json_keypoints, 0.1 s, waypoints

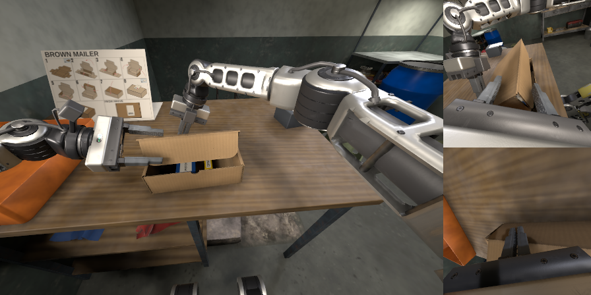R 539 92 70, -4 42 -91, 4 -91 -42, 4. L 402 122 140, 19 -93 -31, -91 -5 -42, 63. Base. Head -5 42. Camera 123 -7 375, 74 -7 -67, -9 -100 0
{"right": {"points": [543.6, 42.1, 178.9, 538.6, 103.4, 75.2, 539.5, 81.6, 65.0]}, "left": {"points": [378.9, 234.0, 177.7, 364.1, 120.3, 122.9, 439.7, 124.2, 157.9]}, "base": [0.0, 0.0, 0.000], "head": [-0.088, 0.732]}

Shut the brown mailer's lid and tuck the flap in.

{"right": {"points": [543.5, 42.0, 178.9, 538.7, 104.7, 75.8, 539.5, 80.2, 64.4]}, "left": {"points": [371.1, 233.7, 162.9, 364.0, 121.0, 107.7, 429.9, 124.4, 143.2]}, "base": [-0.2, 0.0, 0.000], "head": [-0.075, 0.717]}
